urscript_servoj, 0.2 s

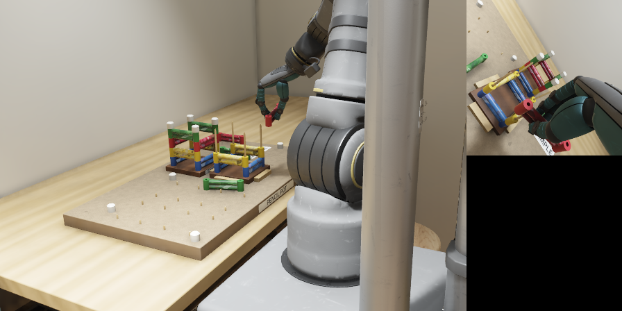R joints 106 15 44 105 36 51 -97, 328 -333 958, 9 -10 -99, 98 18 7, 7, tips 13 30 105, 17 50 106, 4 49 105. Torso joints 477. Base. Camera -195 656 1230, 51 -80 -31, -85 -52 -5
servoj([1.8442, 0.2619, 0.7679, 1.8411, 0.6240, 0.8972, -1.6883])
rq_move(233)
set_thumb([0.013, 0.030, 0.105])
set_index([0.017, 0.050, 0.106])
set_middle([0.004, 0.049, 0.105])
set_torso([0.477])
set_base([0.000, 0.000, 0.0000])

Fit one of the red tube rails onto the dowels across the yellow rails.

servoj([1.7917, 0.1292, 0.8032, 1.9511, 0.6656, 0.8158, -1.4754])
rq_move(255)
set_thumb([0.013, 0.039, 0.102])
set_index([0.017, 0.045, 0.104])
set_middle([0.004, 0.046, 0.104])
set_base([0.000, 0.000, -0.0002])
